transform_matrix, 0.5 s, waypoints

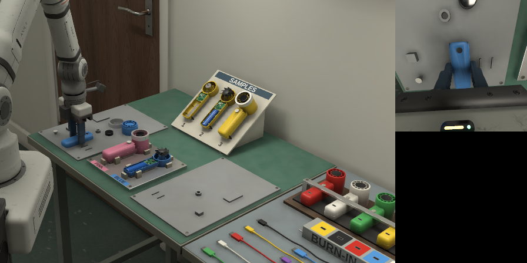R 535 -116 17, 0 0 -100, -74 -67 0, 33. Base. Camera -1230 -451 942, 89 -1 -45, 0 -100 2
matrix: 0.669 -0.743 0.001 0.535 -0.743 -0.669 -0.001 -0.116 0.001 0.000 -1.000 0.017; gripper: 0.033
base: 0.000 0.000 0.000

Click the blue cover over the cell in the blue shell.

matrix: 0.670 -0.742 0.001 0.531 -0.742 -0.670 -0.001 -0.120 0.002 0.000 -1.000 0.035; gripper: 0.000
